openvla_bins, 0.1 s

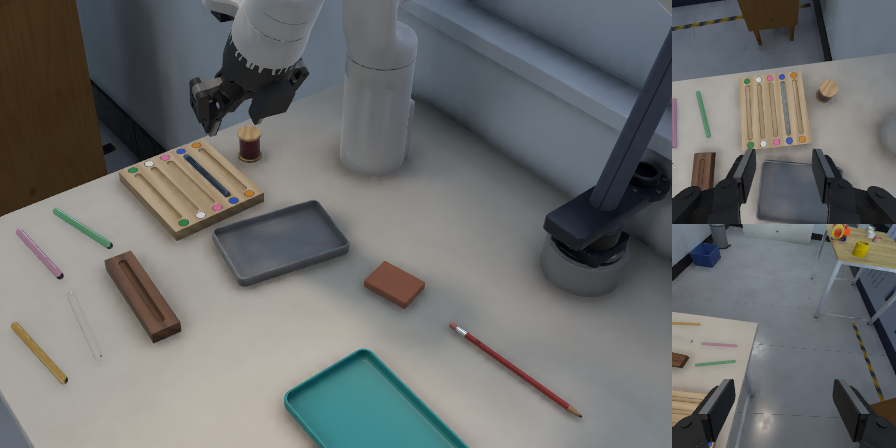R -321 -340 997, -65 76 1, -68 -59 45, 85. L -117 -128 928, -33 41 85, 84 -29 46, 52. Camera 688, 5 -75 -66

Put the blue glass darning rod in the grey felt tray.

128 128 128 128 128 128 255 121 128 141 130 126 124 157
